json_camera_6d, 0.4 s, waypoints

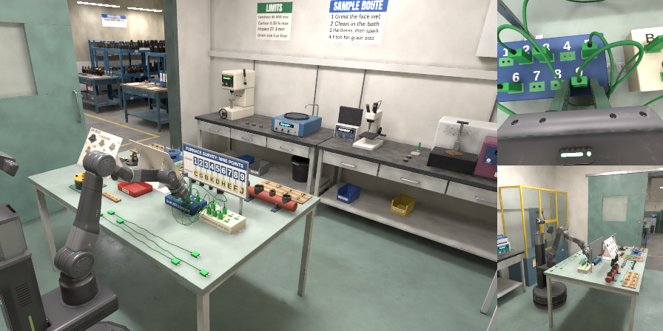R -352 197 1845, 31 62 72, 79 25 -56, 34. Base. Camera 948, 4 -93 -36
{"arm": {"position": [-0.352, 0.197, 1.845], "rotation": [0.522, -0.747, 0.412, 0.793, 0.247, -0.556], "gripper": 0.034}, "base": [0.000, 0.000, 0.000]}

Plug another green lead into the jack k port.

{"arm": {"position": [-0.366, 0.105, 1.736], "rotation": [0.387, -0.685, 0.618, 0.878, 0.069, -0.474], "gripper": 0.034}, "base": [0.000, 0.000, 0.000]}
